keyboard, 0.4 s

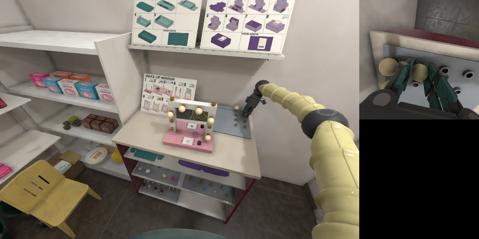R 500 633 853, -16 98 7, -41 0 -91, 32. Base. Camera 676, 0 63 78, 100 0 0

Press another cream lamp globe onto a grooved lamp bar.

> x32
